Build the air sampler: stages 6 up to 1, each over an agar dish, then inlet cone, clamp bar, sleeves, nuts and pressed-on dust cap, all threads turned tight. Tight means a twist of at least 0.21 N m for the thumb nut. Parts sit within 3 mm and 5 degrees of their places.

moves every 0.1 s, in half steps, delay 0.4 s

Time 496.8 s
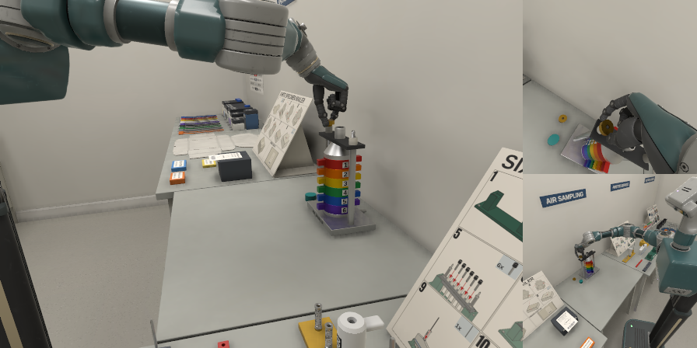C518 R540535466500600500598500520004t502533625i530559625m506545569r490542562l478541556e496488379

Rt514515495i493488495
Rt513517495i494487495
Rt511518495
Rt505501499i497501500
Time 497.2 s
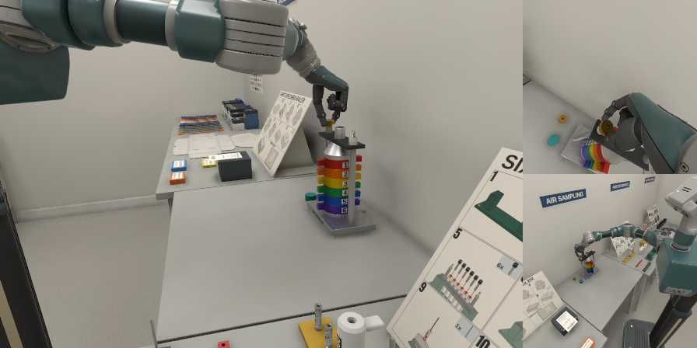C518 R540535466500600500598500521009t505529625i526562625m506545569r490542562l478541556e496488379

Rt503498499i499504500
Rt502497499i499505500
Rt498498500i502504500
Rt490500500i509501500
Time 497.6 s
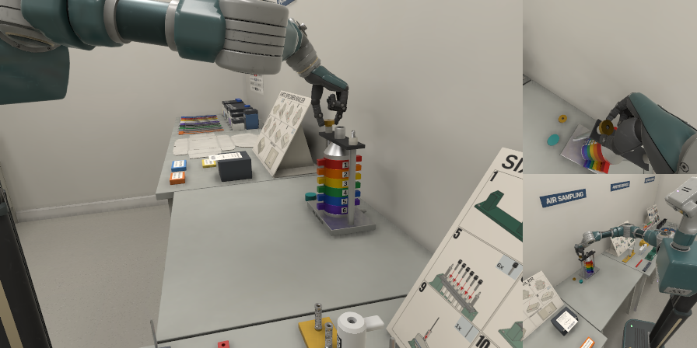C518 R540535466500600500598500521014t515526625i516565625m506545569r490542562l478541556e496488379

Rt484504500i515496500
Rt483508500i516492500
Rt491509500i510491500
Rt501512499i500489498
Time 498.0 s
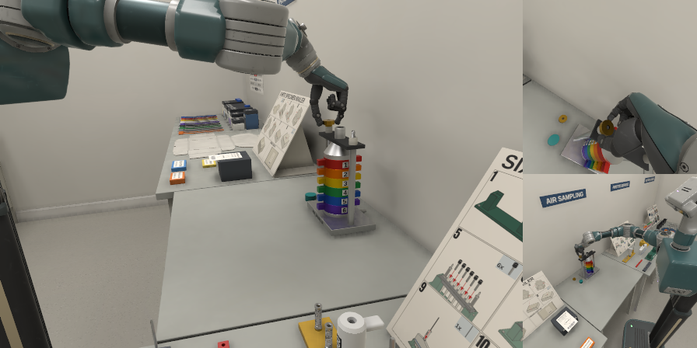C518 R540535466500600500598500521019t517523624i515570625m506545569r490542562l478541556e496489379

Rt510515498i493486496
Rt512515498i491486495
Rt513510499i493490496
Rt513509499i493490496
